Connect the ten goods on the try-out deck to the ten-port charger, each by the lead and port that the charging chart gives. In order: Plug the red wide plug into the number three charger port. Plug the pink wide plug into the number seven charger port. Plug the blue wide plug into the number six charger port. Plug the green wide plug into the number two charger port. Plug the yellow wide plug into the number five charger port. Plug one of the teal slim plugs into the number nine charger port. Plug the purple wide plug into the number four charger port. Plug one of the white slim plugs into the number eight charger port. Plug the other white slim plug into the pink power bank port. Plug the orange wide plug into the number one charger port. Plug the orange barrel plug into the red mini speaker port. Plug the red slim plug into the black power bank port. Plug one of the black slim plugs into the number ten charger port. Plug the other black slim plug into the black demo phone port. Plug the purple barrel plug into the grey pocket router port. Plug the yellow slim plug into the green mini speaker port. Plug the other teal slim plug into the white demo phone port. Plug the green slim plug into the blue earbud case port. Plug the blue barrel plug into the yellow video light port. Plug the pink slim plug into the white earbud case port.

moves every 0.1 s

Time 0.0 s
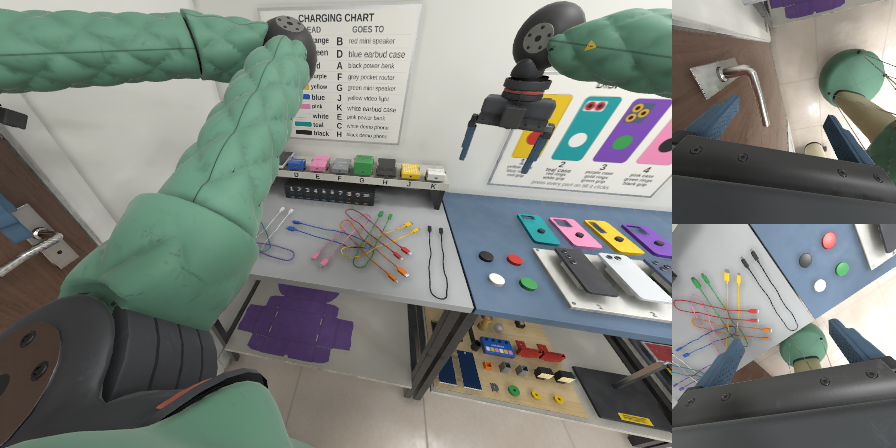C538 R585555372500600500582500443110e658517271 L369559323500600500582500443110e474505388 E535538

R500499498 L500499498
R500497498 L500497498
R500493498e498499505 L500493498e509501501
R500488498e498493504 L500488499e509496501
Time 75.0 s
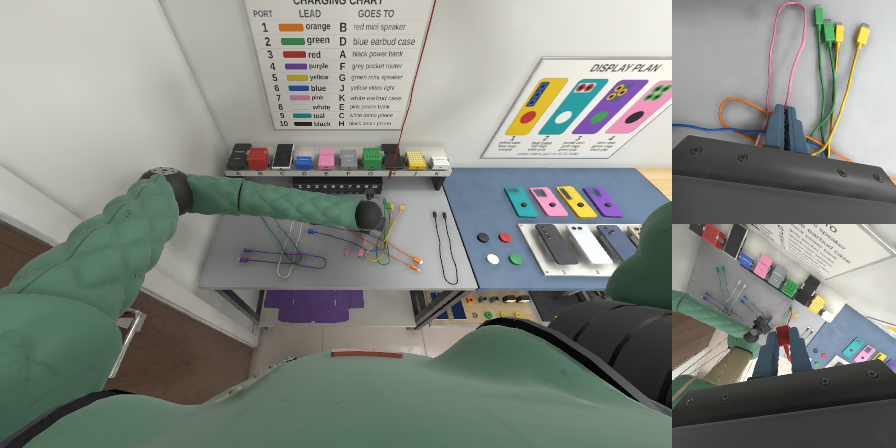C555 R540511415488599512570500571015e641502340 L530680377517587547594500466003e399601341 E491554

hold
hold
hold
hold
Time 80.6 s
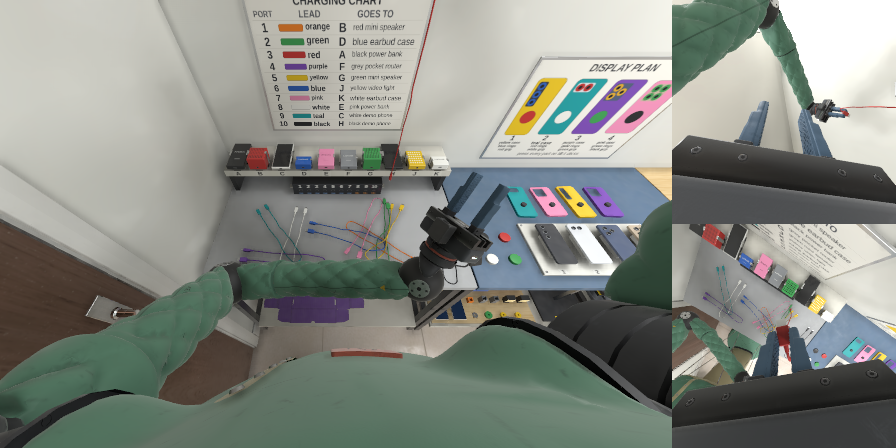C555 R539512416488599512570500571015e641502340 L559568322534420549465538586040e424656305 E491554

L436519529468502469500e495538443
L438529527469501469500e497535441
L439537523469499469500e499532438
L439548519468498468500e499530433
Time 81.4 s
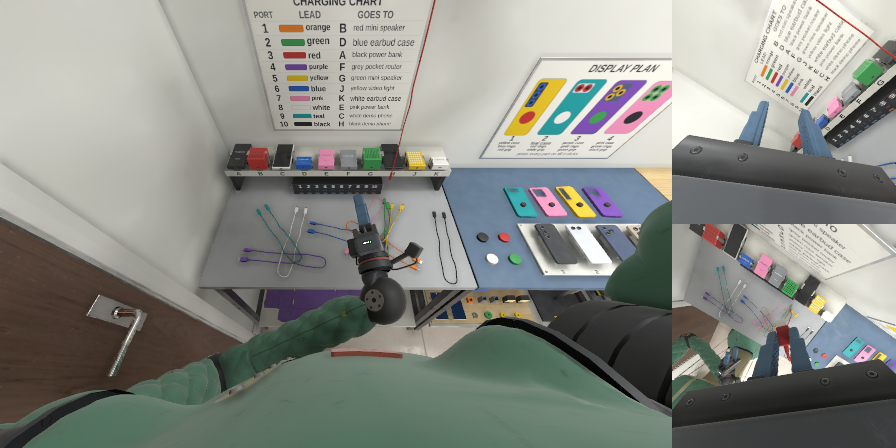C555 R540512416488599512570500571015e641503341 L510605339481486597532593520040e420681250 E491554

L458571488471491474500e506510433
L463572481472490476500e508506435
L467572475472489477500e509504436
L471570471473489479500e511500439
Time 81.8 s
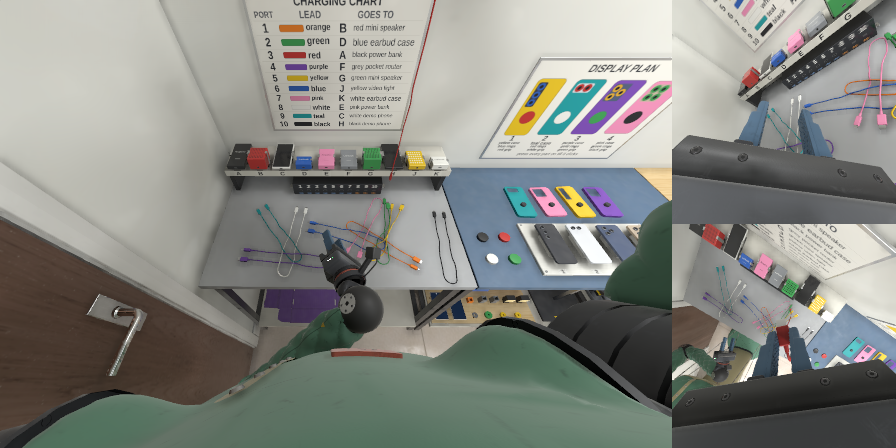C555 R540512416488599512570500571015e641503341 L494636332472534590563577491040e422683221 E491554

L476565468475489482500e511497444
L480564464475489483500e512495446
L483561462475489484500e513493450
L486557461476490486500e513492454
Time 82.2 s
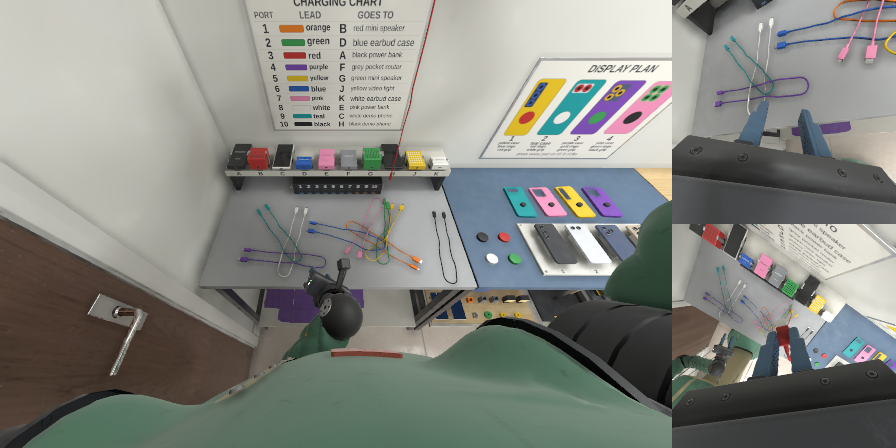C555 R540512417488599512570500571015e641503342 L486663318473569567582553479040e425681198 E491554

L488556459477490487500e513491456
L491551460479491488500
L492549459479491488500
L494546460480491488500
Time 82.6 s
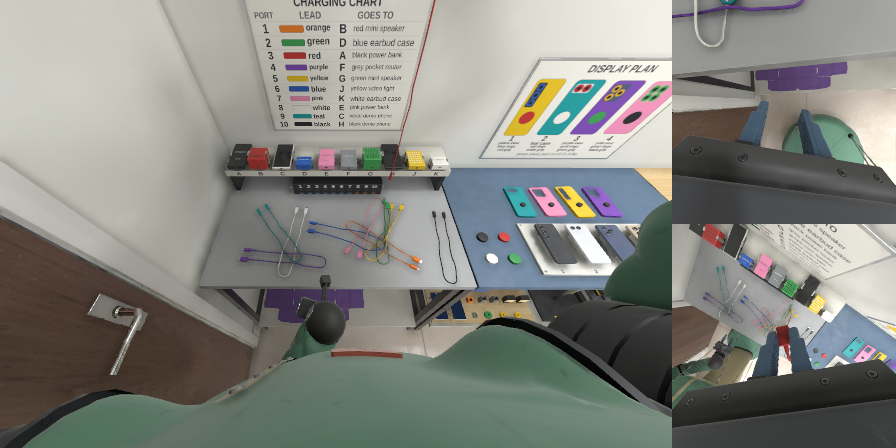C555 R540512417488599512570500571015e641503342 L482686301481591538593529477040e430676179 E491554

L495543460481492489500
L497540462482492489500
L498537464484492490500
L498534465485493490500
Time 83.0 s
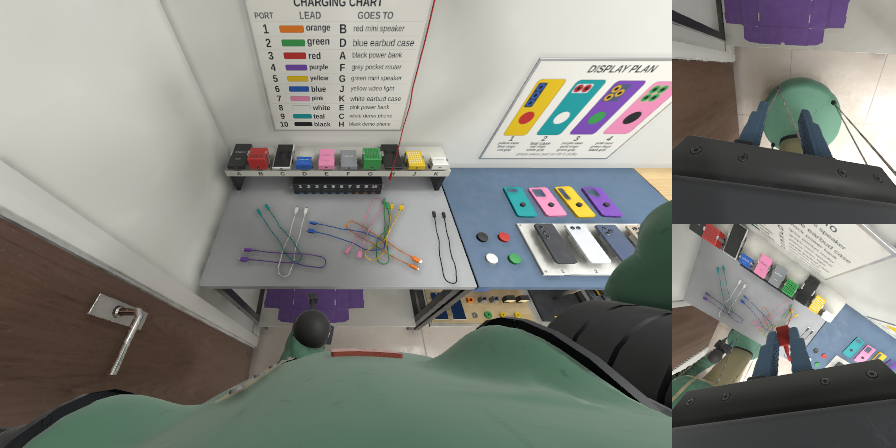C555 R540512417488599512570500571015e641503342 L481704285494599511598508484040e436671165 E491554

L499531468487494491500
L499518480492496494500
L499506493497498498500
hold
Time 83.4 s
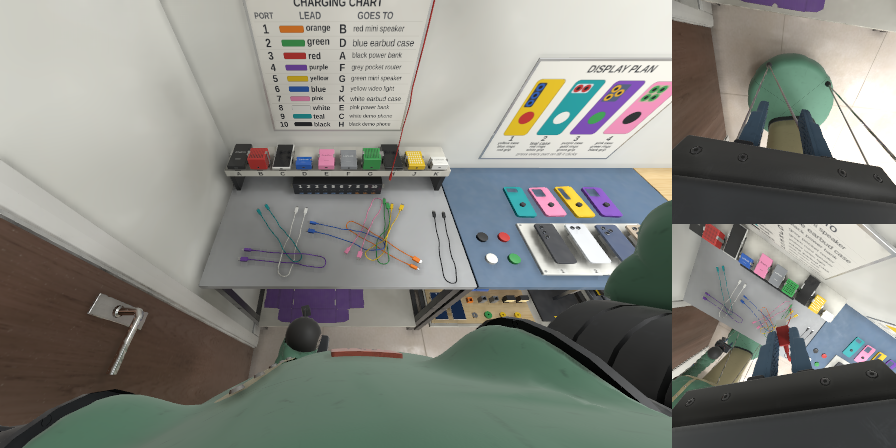C554 R540512417488599512570500571015e641503342 L481713277502600498599498490040e438668159 E491554

L500499500
L500499499
hold
L500499499
hold
L500500500
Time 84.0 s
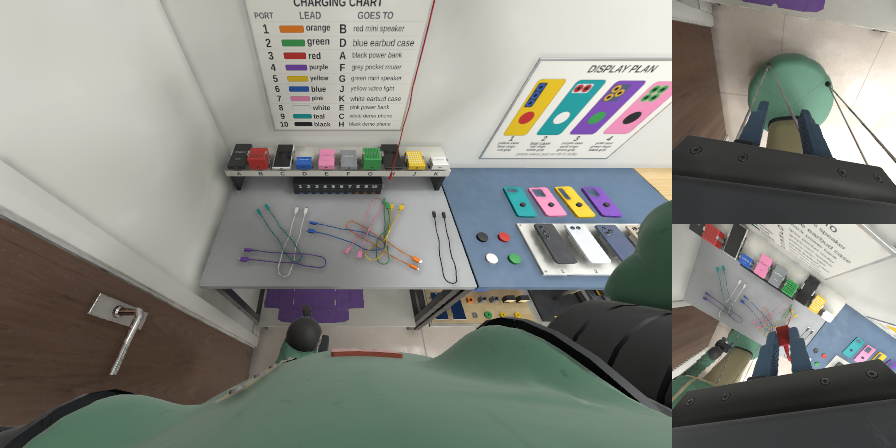C555 R540512417488599512570500571015e641503342 L481713277502600498600498490040e439668159 E491554

hold
L500499499
hold
R494500497
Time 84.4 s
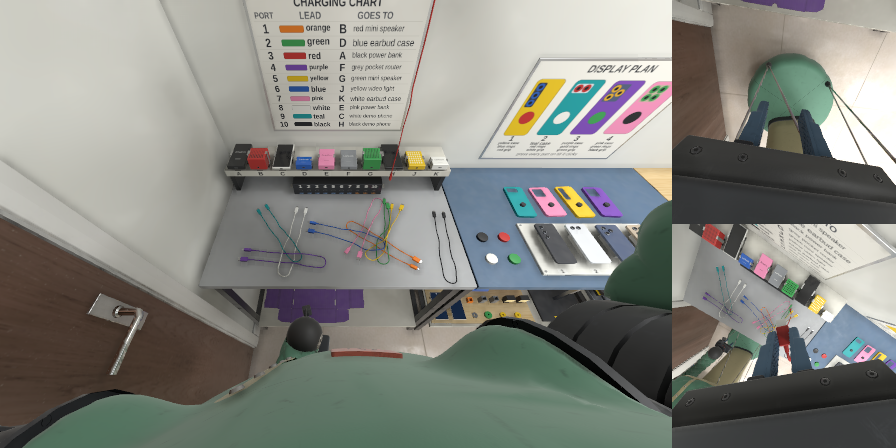C555 R540512417488599512570500571015e641503342 L481713277502600498600498490040e439668159 E491554

R487503494
R478507491500503500500
R471511489500510500500
R467513488500518500500e486494508
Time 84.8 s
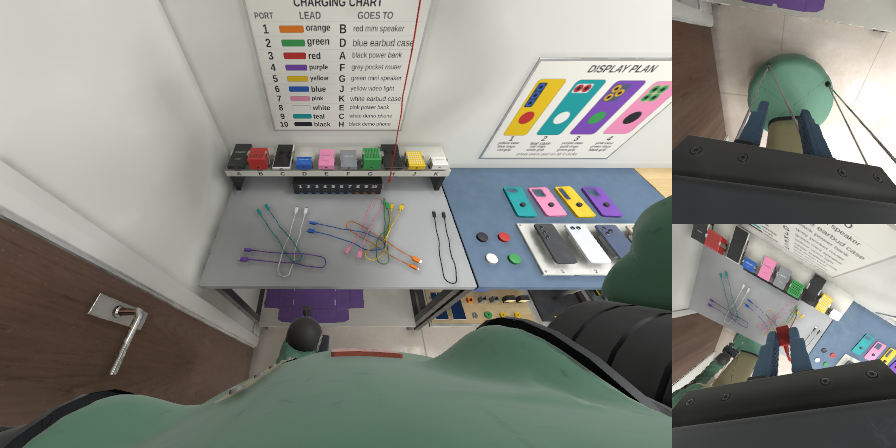C555 R530516414490599513577500564015e637503345 L481713277502600498600498490040e439668159 E491554

R466513487500524500500
R463512485500530500500
R455512483500534500500e471485514
R447512481500536500500e462480516
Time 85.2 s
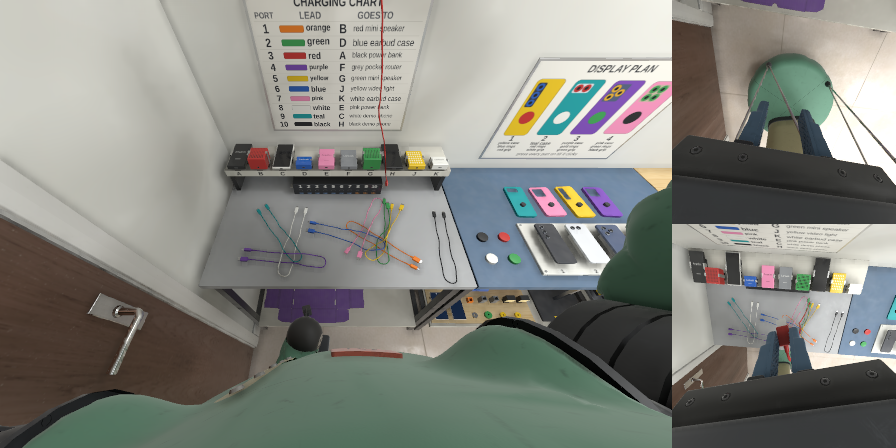C555 R513522408496599516597500523015e628497349 L481713277502600498600498490040e439668159 E491554

R440512479500537500500e453478517
R436512477500538500500e447478517
R436511477500538500500e443479516
R435511476500538501500e439480515
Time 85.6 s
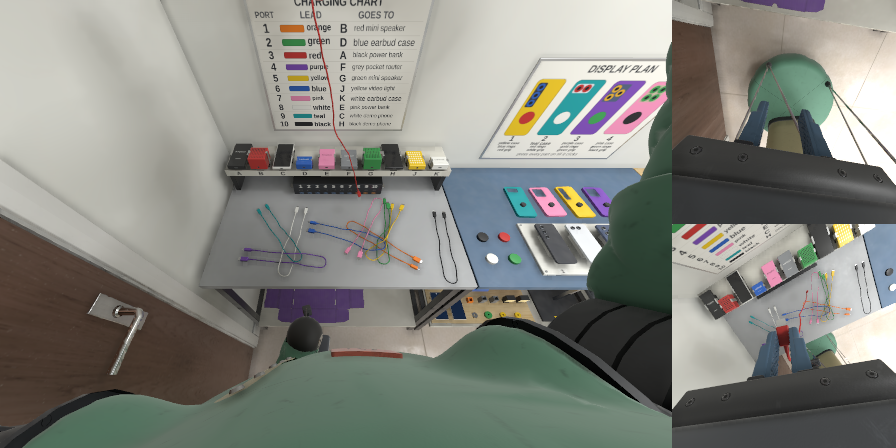C555 R487528399506599515595499468015e607486355 L482713277502600498599498490040e439668159 E491554

R435513476500537501500e436482513
R435513476500534501500e434484511
R435514477500531500500e432488509
R437512477501525500500e435492507
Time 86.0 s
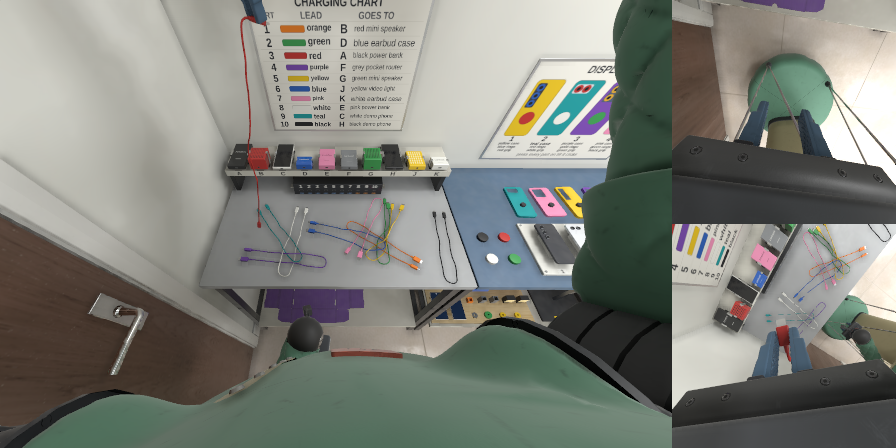C555 R459534389512599510569499427015e579478359 L482713277502600498599498490040e440668159 E491554

R440511478501517501500e440497505
R443509479500509501500e444500504
R449508481e449503503
R455505483
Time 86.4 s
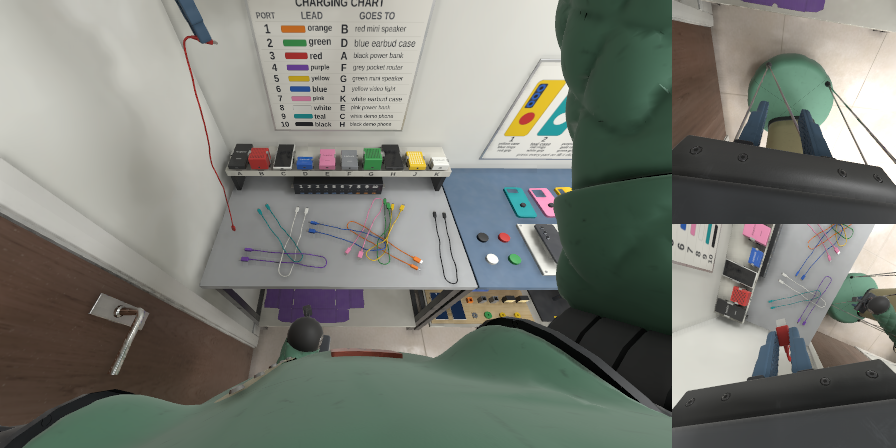C555 R436539381513599509559499420015e556477360 L482713277502600498599498490040e440668159 E491554

R464501486
R469499488
R472498489
R477498490e474502497
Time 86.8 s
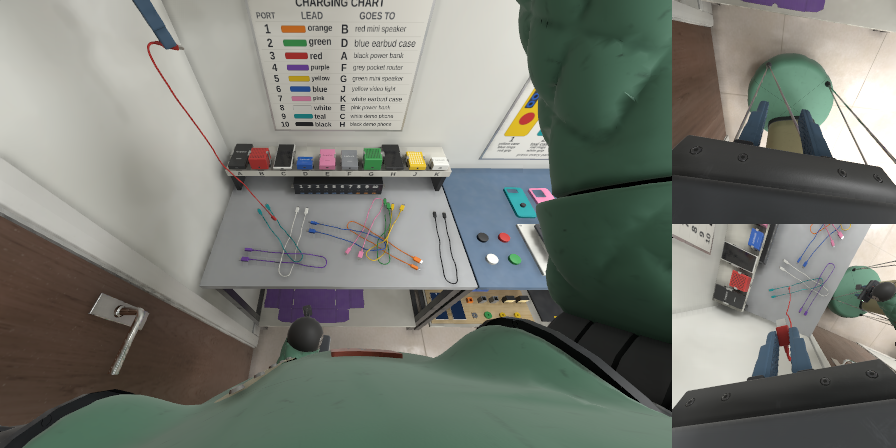C555 R422539376513599509560499420015e542478359 L482713277502600498599498490040e440668159 E491554

R481499491
R488498494
hold
R501498499
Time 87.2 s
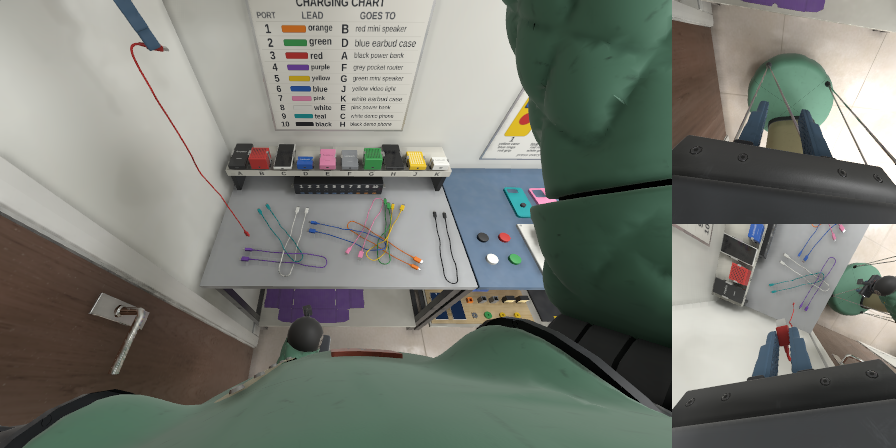C554 R418539375513599509560500420015e536478358 L483713277502600498599498490040e441668159 E491554

hold
hold
hold
hold
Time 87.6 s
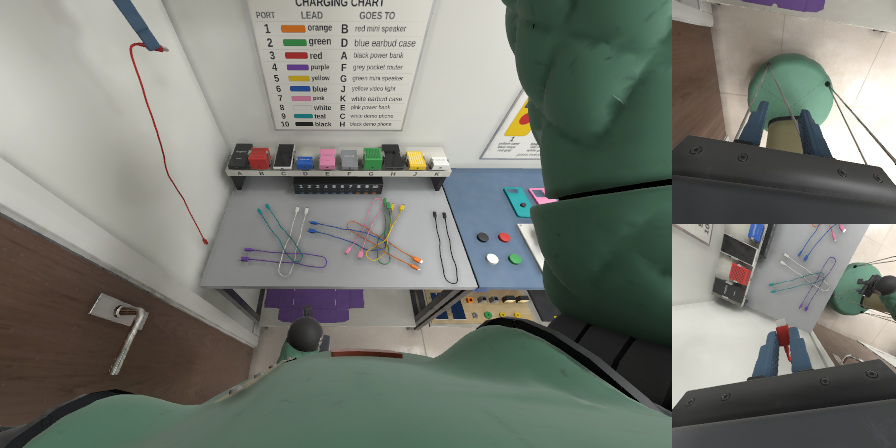C555 R418539375513599509560500420015e536478358 L482713277502600498599498490040e440668159 E491554

R503498499
R505498499
R504498499500501500500
hold
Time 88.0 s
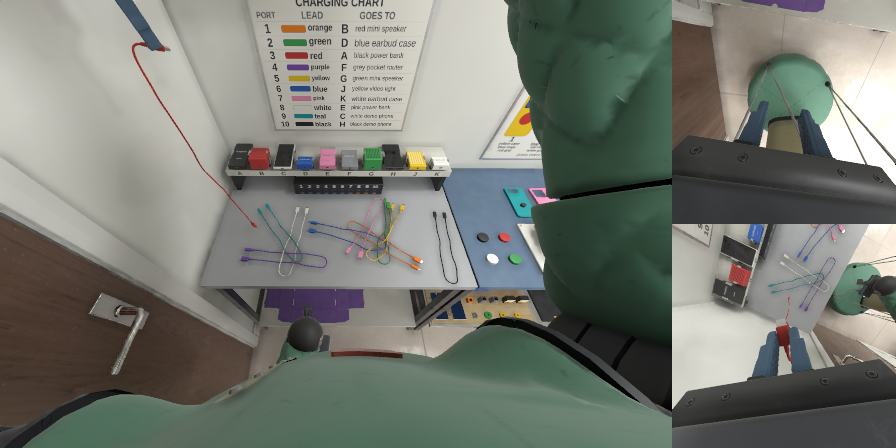C555 R418539375513599509559499419015e537478358 L482713277502600498599498490040e440668159 E491554

hold
hold
hold
hold
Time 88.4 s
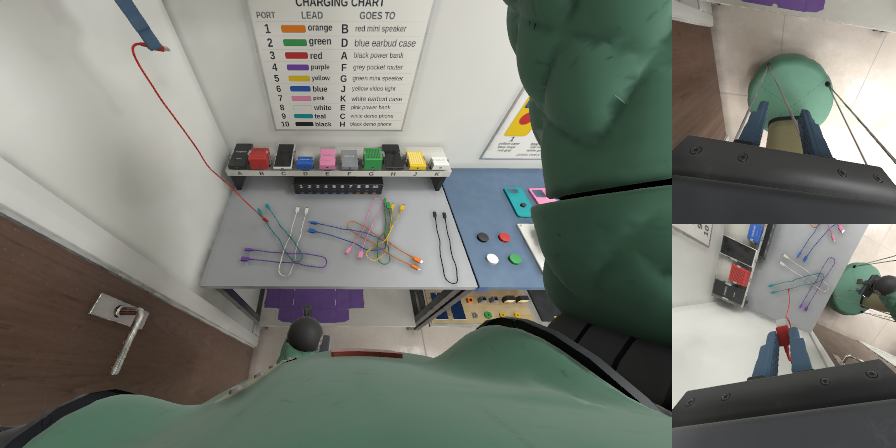C555 R418539375513599509559499419015e537477358 L482713277502600498599498490040e440668159 E491554

hold
hold
hold
hold
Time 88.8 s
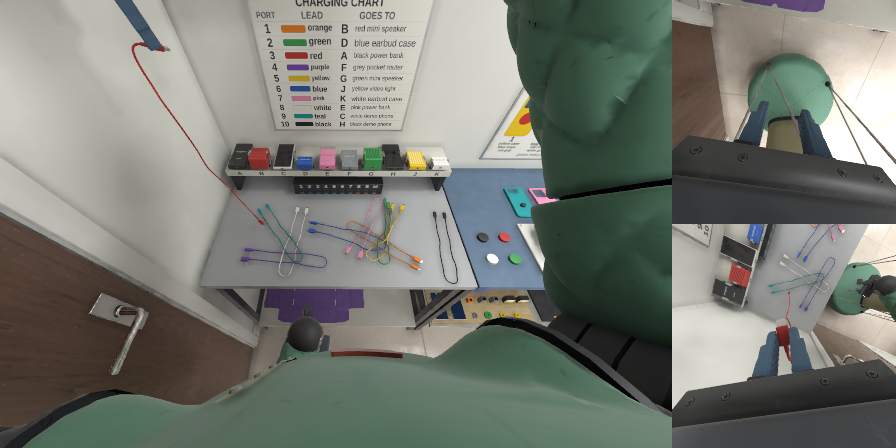C555 R418539375513599509559499419015e537477358 L482713277502600498599498490040e440668159 E491554

hold
hold
hold
hold
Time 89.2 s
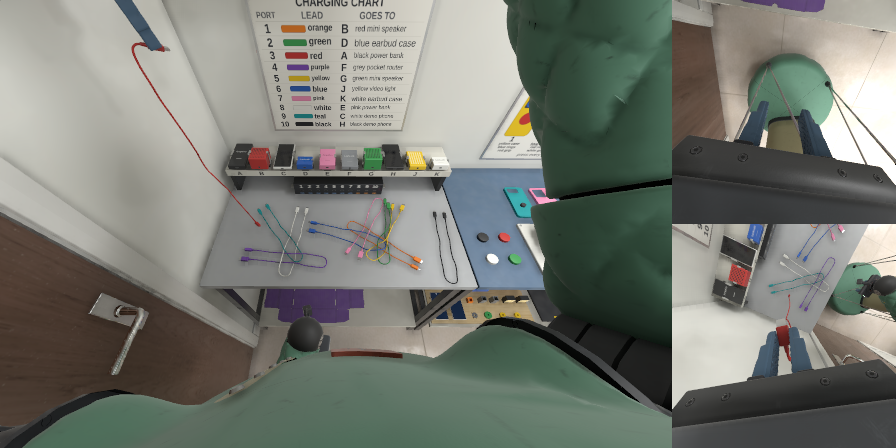C555 R418539375513599509559499419015e537477358 L482713277502600498599498490040e440668159 E491554

hold
hold
hold
hold
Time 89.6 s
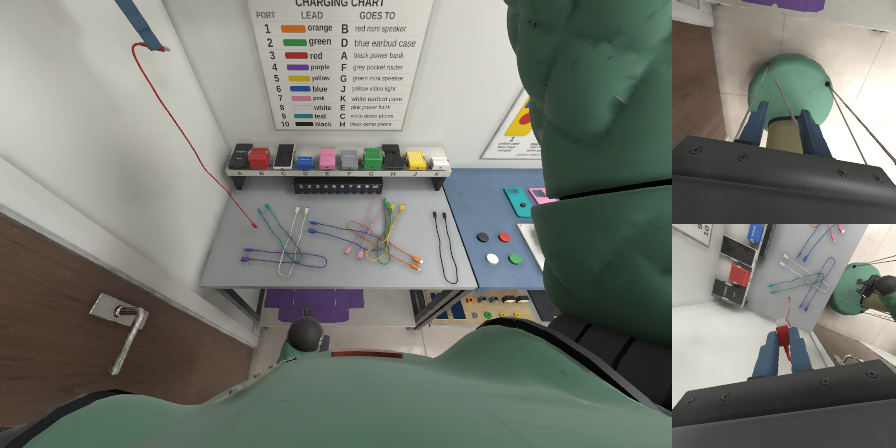C555 R418539375513599509559499419015e537477358 L482713277502600498599498490040e440668159 E491554

hold
hold
hold
hold
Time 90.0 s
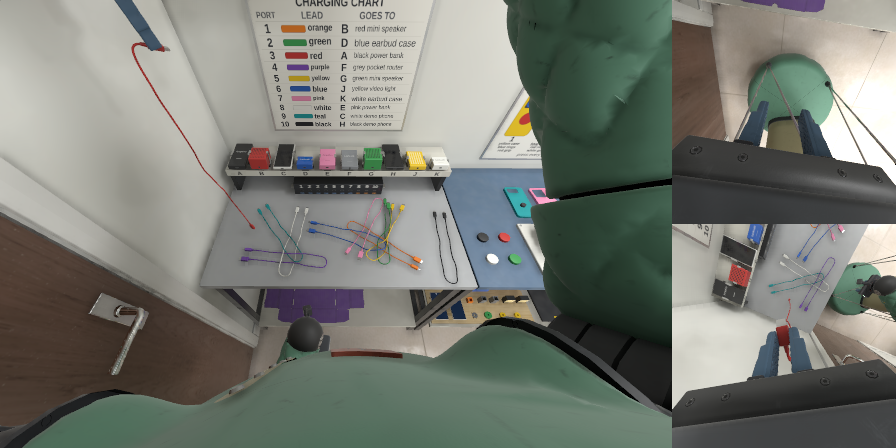C555 R418539375513599509559499419015e537477358 L482713277502600498599498490040e440668159 E491554

hold
hold
hold
hold
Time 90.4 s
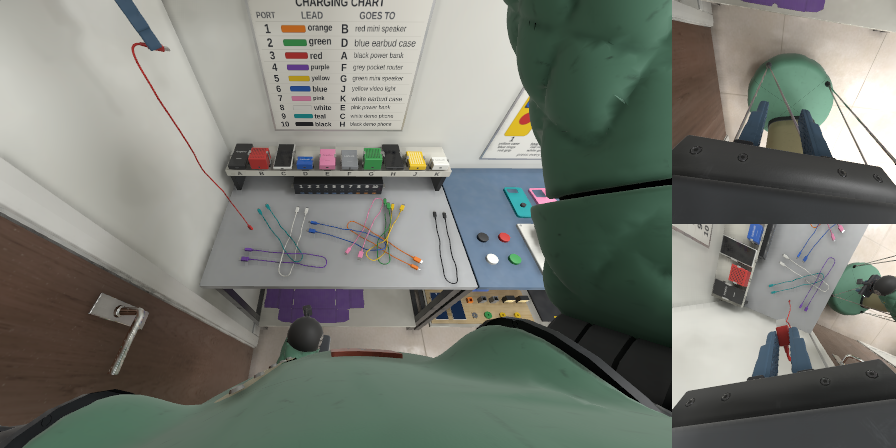C555 R418539375513599509559499419015e537477358 L482713277502600498599498490040e440668159 E491554

hold
hold
hold
hold
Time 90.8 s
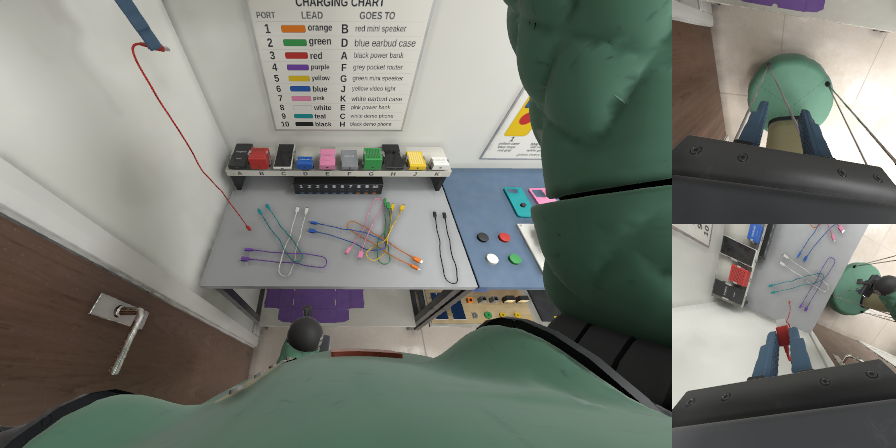C555 R418539375513599509559499419015e537477358 L482713277502600498599498490040e440668159 E491554

hold
hold
hold
hold
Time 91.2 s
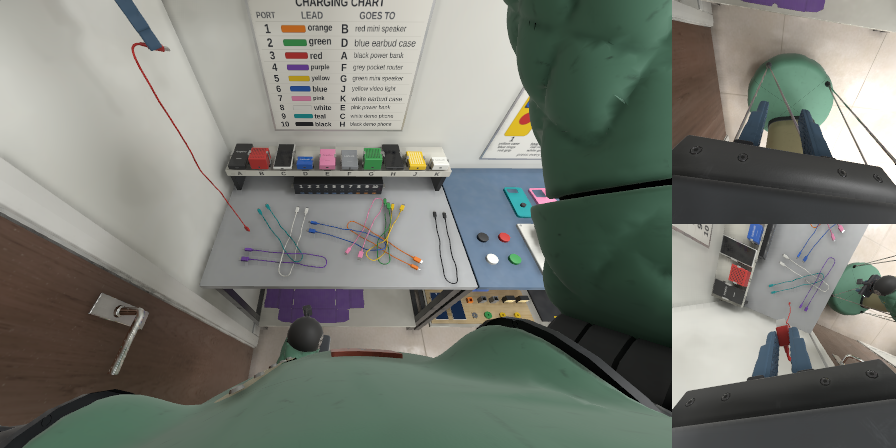C555 R418539375513599509559499419015e537477358 L482713277502600498599498490040e440668159 E491554

hold
hold
hold
hold
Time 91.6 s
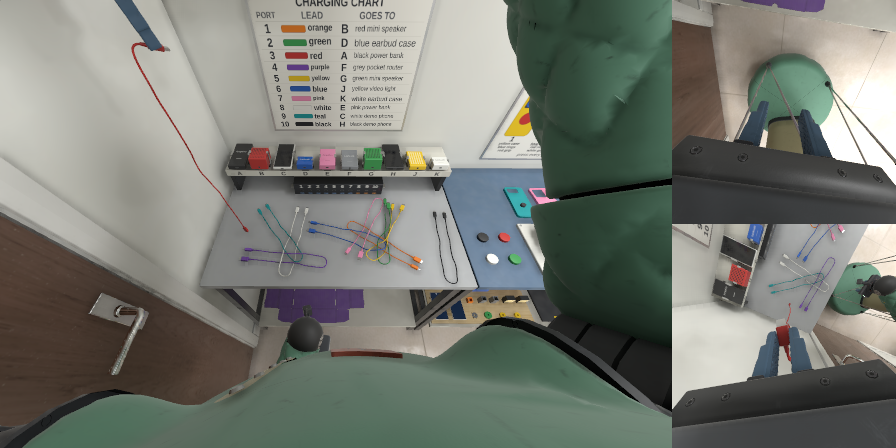C555 R418539375513599509559499419015e537477358 L482713277502600498599498490040e440668159 E491554

hold
hold
hold
hold
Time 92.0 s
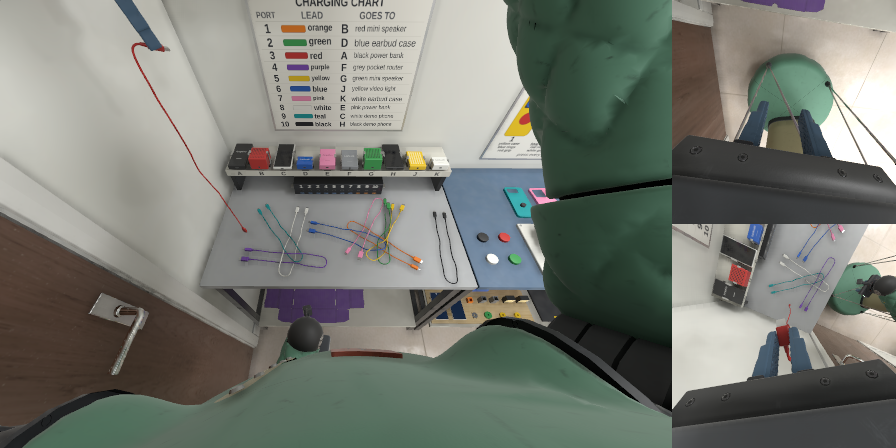C555 R418539375513599509559499419015e537477358 L482713277502600498599498490040e440668159 E491554

hold
hold
hold
hold
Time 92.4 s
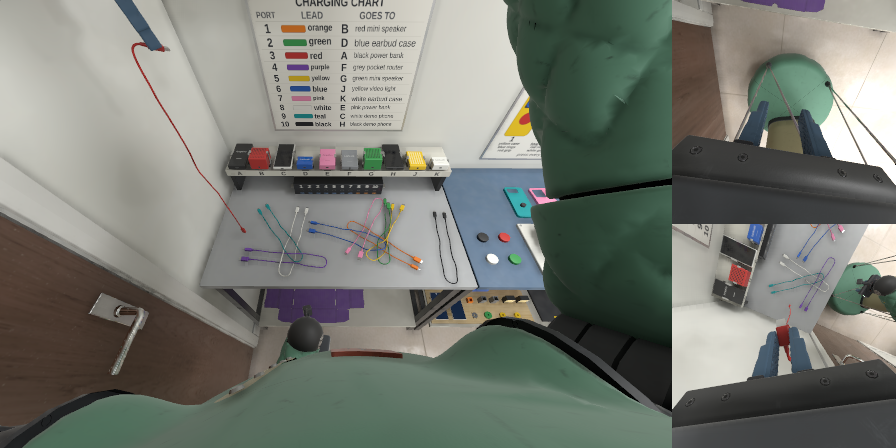C555 R418539375513599509559499419015e537477358 L482713277502600498599498490040e440668159 E491554

hold
hold
hold
hold
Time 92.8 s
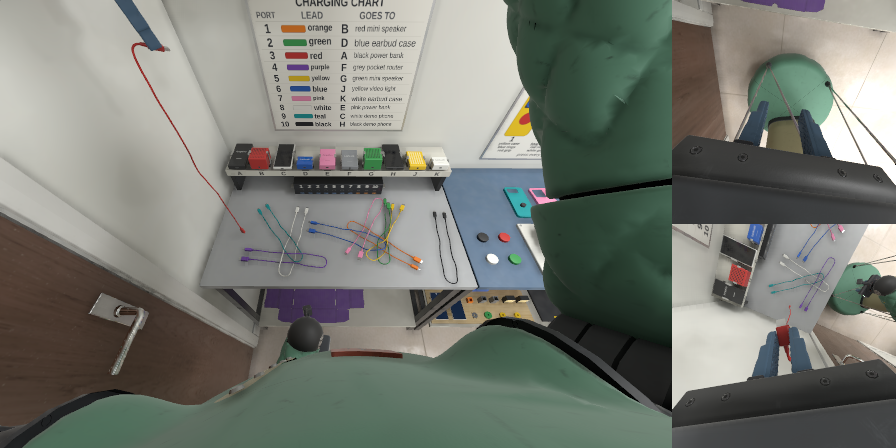C555 R418539375513599509559499419015e537477358 L482713277502600498599498490040e440668159 E491554

hold
hold
hold
R502518499
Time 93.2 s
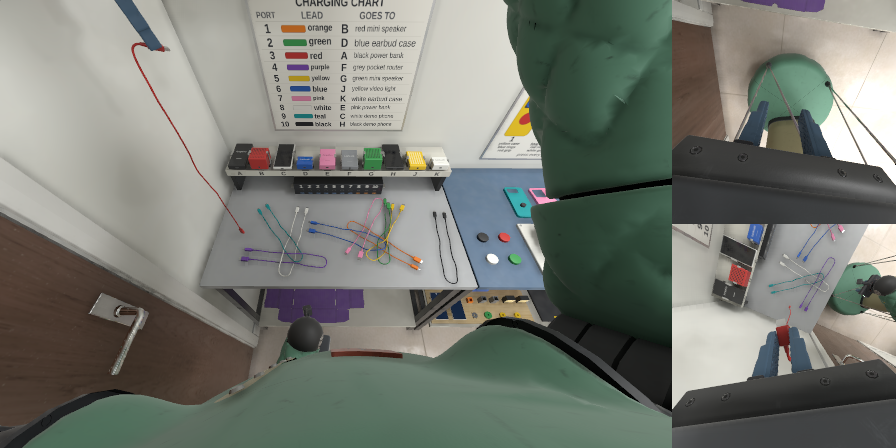C554 R418540375513599509559500419015e537478358 L482713277502600498599498490040e440668159 E491554

R502538499e498517510
R505552501e500522513
R509557503e503526515
R516559506e509528516
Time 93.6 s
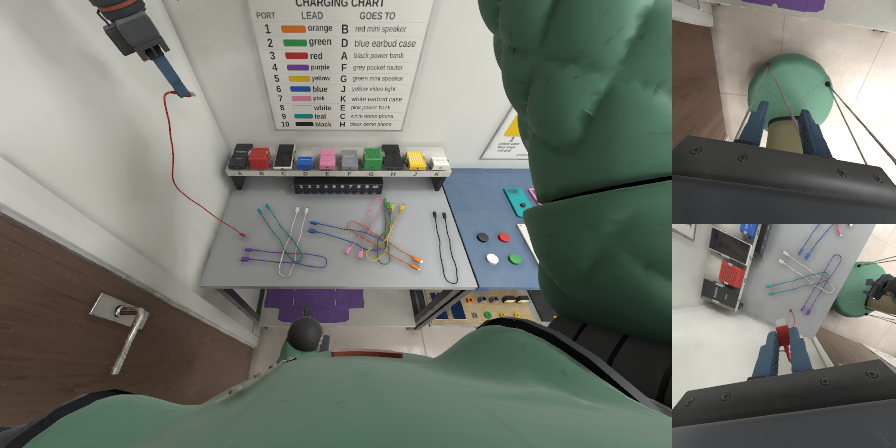C555 R421563376513599509559499419015e537485363 L482713277502600498599498490040e441668159 E491554

R523558508e513528516
R527555510e517528516
R530555511501498500500e519530516
R531552512502495499500e518526513
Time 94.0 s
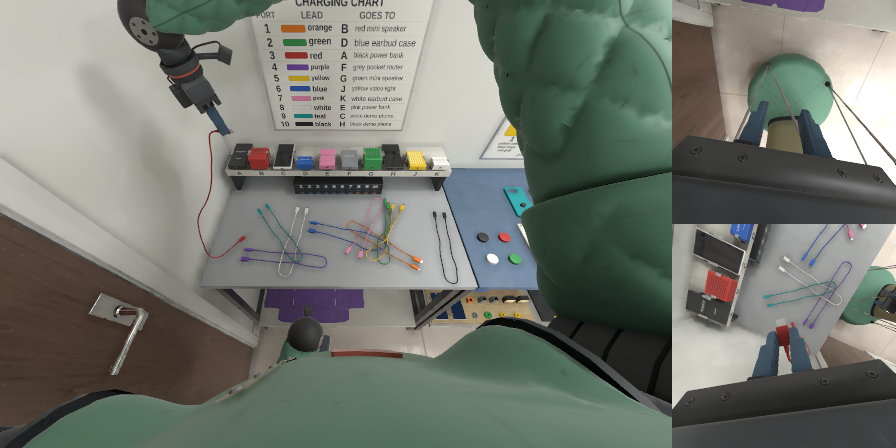C555 R432587381513599510561500420015e544496369 L482713277502600498599498490040e440668159 E491554

R532551512502491498500e516524511
R532553513503487497500e515525511
R531551513504485496500e514525510
R532552513504483496500e513524509
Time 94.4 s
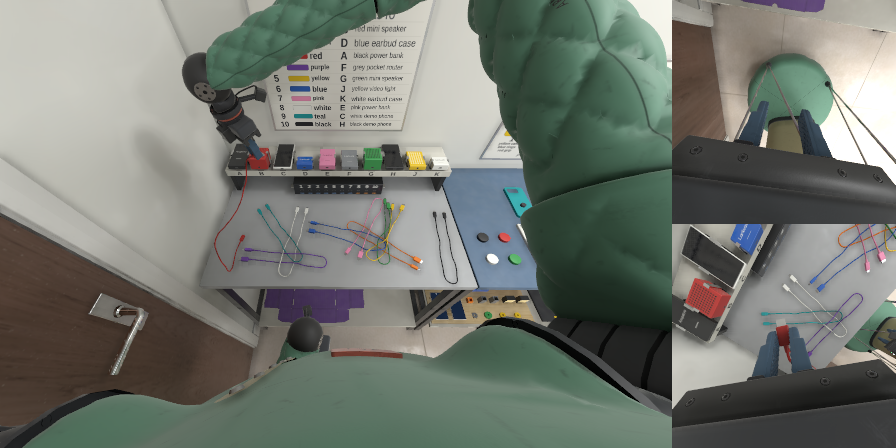C555 R445610387515597517575500434015e551505373 L482713277502600498599498490040e440668159 E491554

R532553513505481496500e513524508
R532551513506480496500e513522507
R531551513506480497500e513522506
R531551513506480497500e513522506
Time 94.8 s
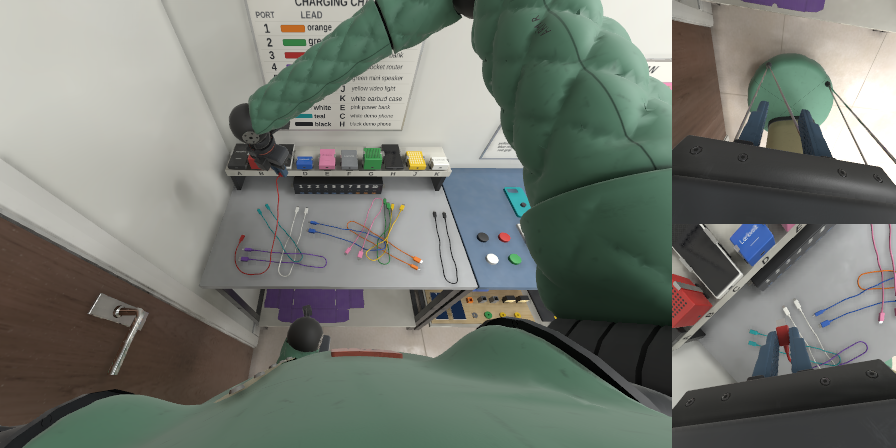C555 R458633393514595529591500459015e557514376 L482713277502600498599498490040e440668159 E491554

R532552513506480498500e514525506
R531550513506481498500e527540508
R531552513506482499500e539559508
R530552514506484500500e539560505
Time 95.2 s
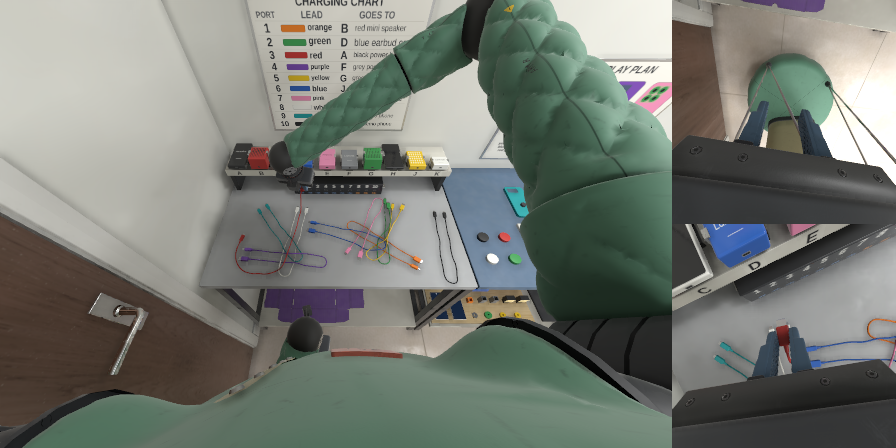C555 R471656399506592540599500485015e568530379 L482712277502600498599498490040e440667159 E491554

R528551517506486500500e530549502
R522547520505489500500e528552499 Le498501505
R516543522503492500500e526556497
R509533521502496500500e520551496 Le500505505
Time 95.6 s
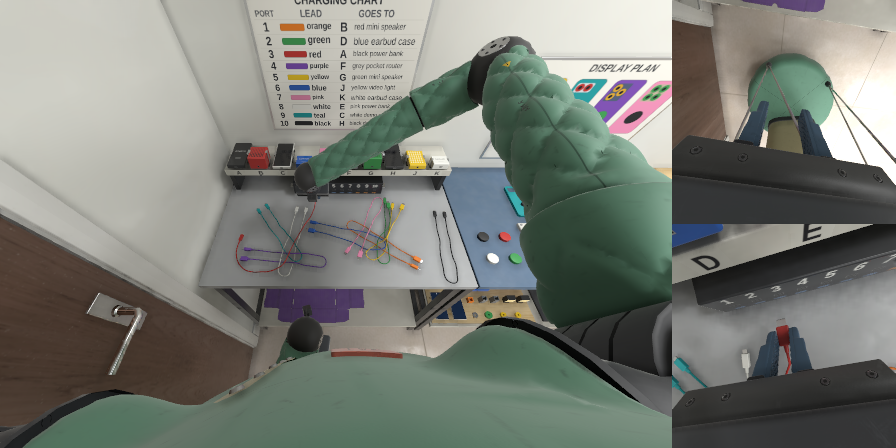C555 R479675408500589545600500500015e580550379 L482711277502600498599498490040e439667159 E491554

R503520519e507533497
R499508511
hold
hold
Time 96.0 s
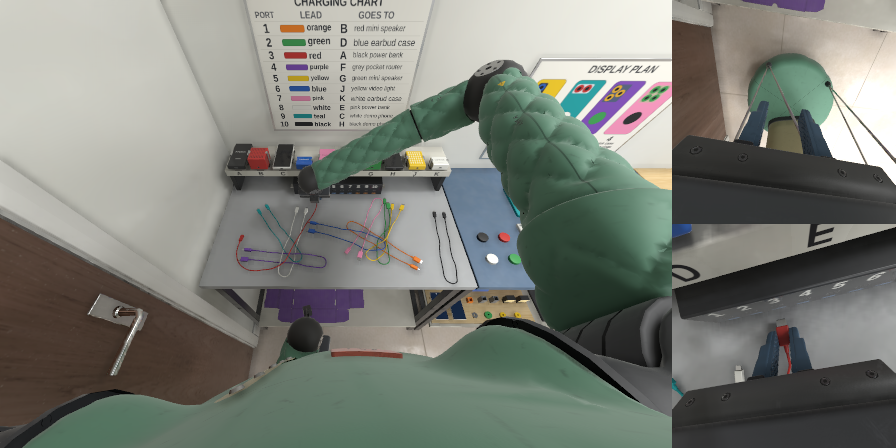C555 R479680412500589546600500500015e583560378 L482713277502600498599498490040e439668159 E491554

hold
hold
hold
R499498500
R498498500
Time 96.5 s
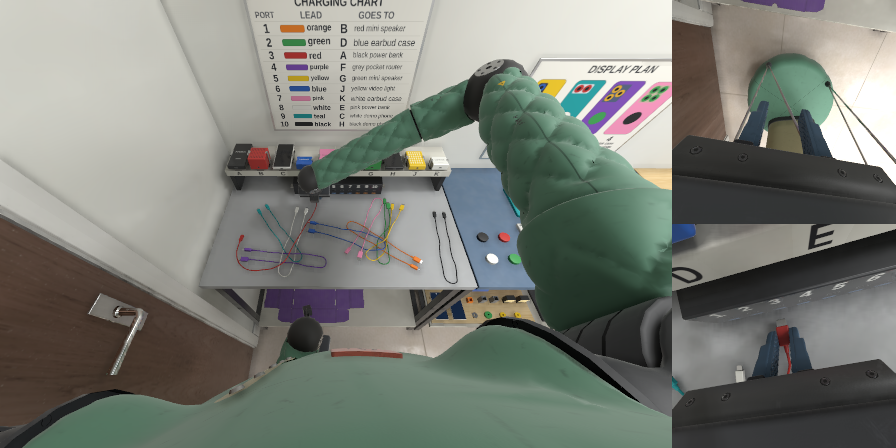C555 R479680412500589546600500500015e583560378 L482713277502600498599498490040e439668159 E491554

hold
hold
hold
R501498504502499500500
R501498509503499500500
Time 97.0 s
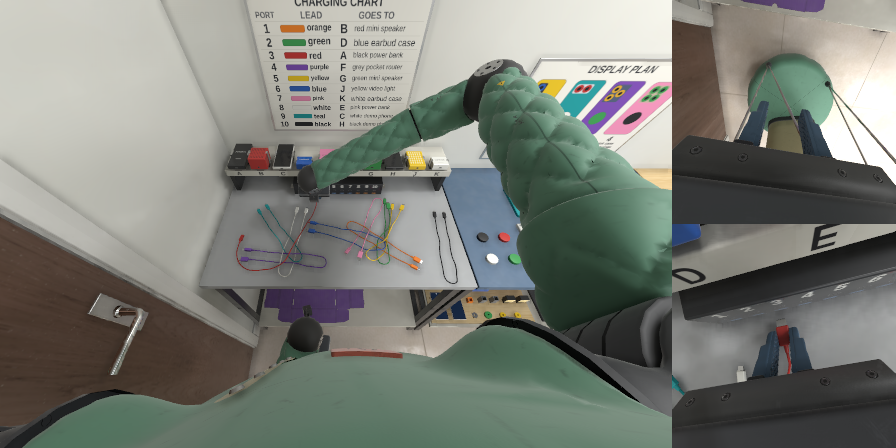C555 R479680413500588547600500501015e583560378 L482713277502600498599498490040e439668159 E491554

R501499508
R500499505
R499498504
R499498505
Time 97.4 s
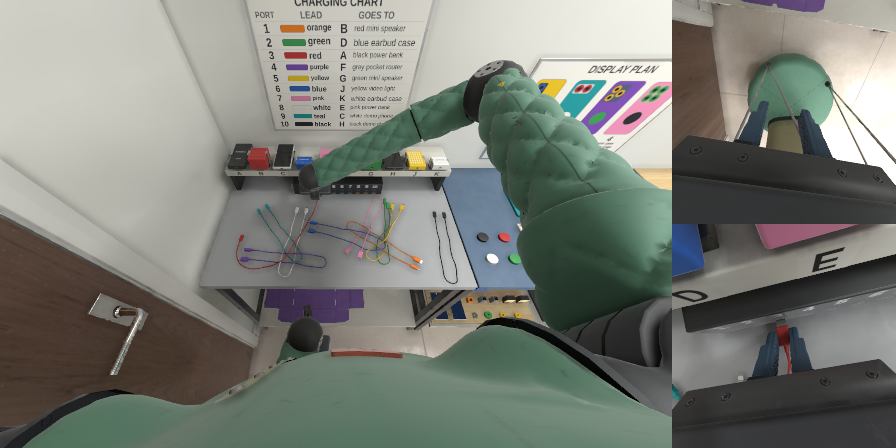C555 R479680416499588548600500501015e583560378 L482713277502600498599498490040e439668159 E491554

hold
hold
hold
R500499504
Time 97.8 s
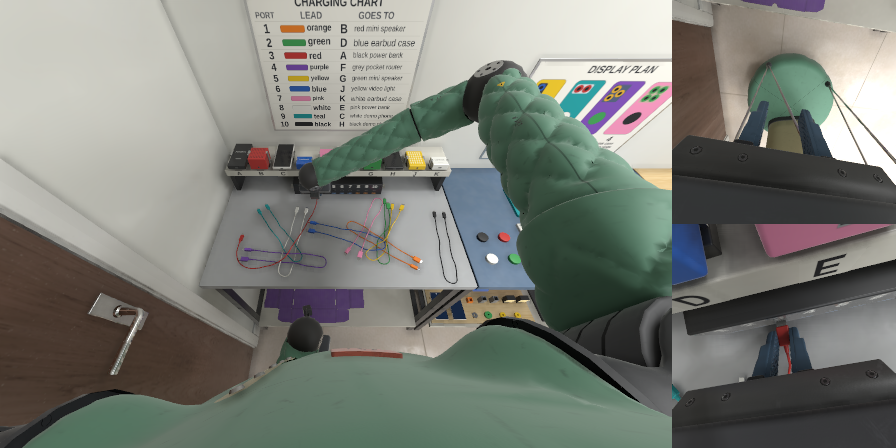C555 R479680417499588548600500501015e582560378 L482713277502600498599498490040e439668159 E491554

R500499507
R499499509
R499499509
R499499508502500500500
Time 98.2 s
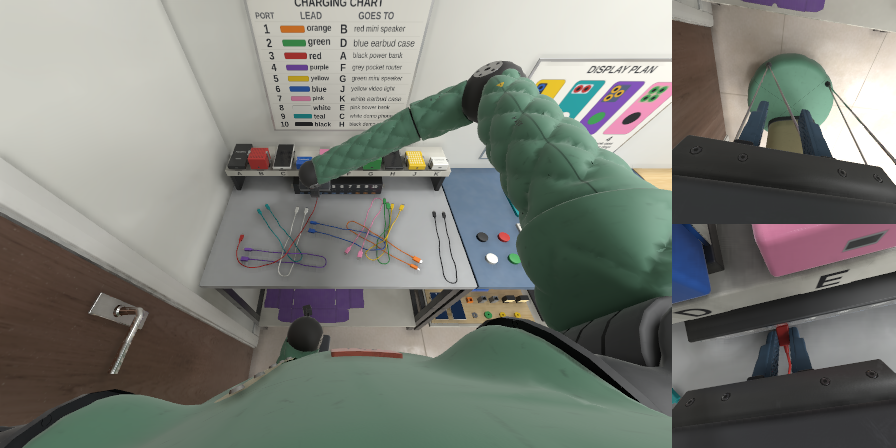C554 R479680419500588547600500501015e582561378 L482713277502600498600498490040e439668160 E491554

Re495499501
R499499501
R499499498
hold
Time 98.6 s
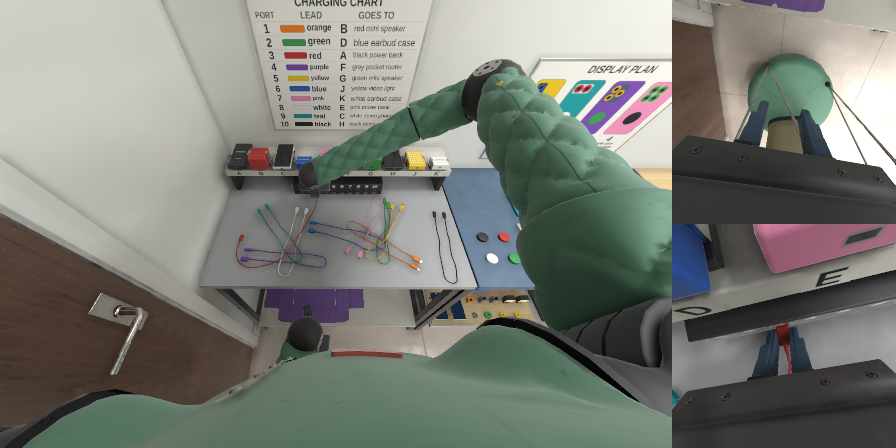C555 R479680419500587548600500501015e582560378 L482713277502600498599498490040e439668160 E491554

hold
hold
R499499498500500500510
hold
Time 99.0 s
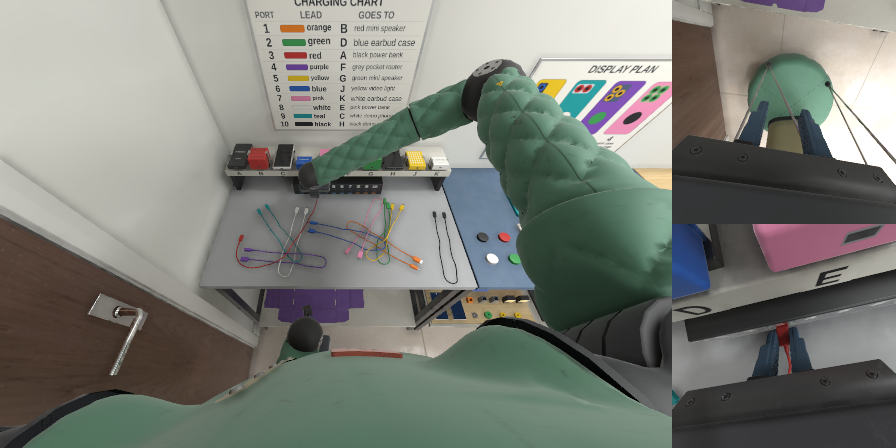C555 R479680418500587549600500500023e582560378 L482713277502600498599498490040e439668159 E491554

hold
R500498499
R500491492
R500479481500499500500
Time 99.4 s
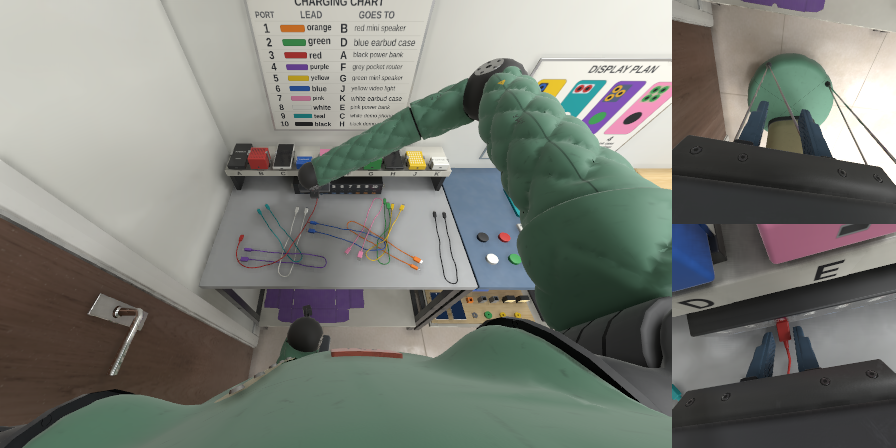C555 R479678416500587548600500501025e582559378 L482713277502600498599498490040e439668159 E491554

R501472469500491500500e512480499
R502473458500476500500e522473496 Le501502504
R507480456499465500500e541487490
R514487460499460500500e549494486 Le501498504
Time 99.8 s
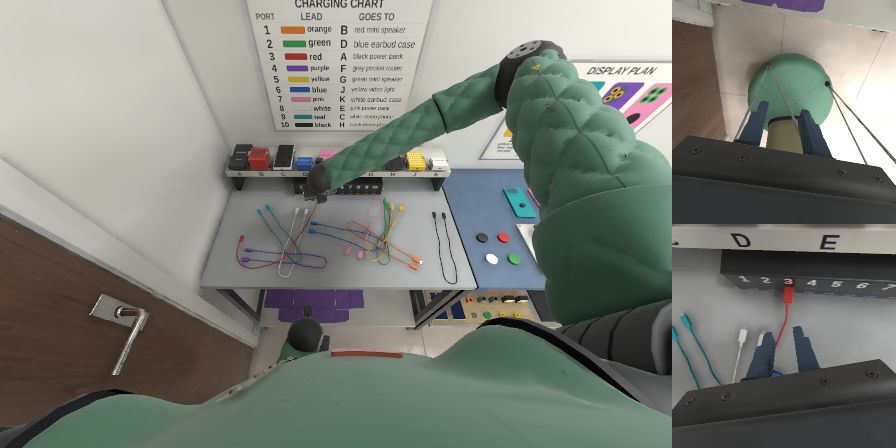C555 R482670400482588545593500537025e594552376 L482714277502600498599498490040e439669159 E491554

R520498465500460500500e550501484
R521500470500461500500e550504481 Le502507504
R521499472499461500500e544498482
R520499474499460500500
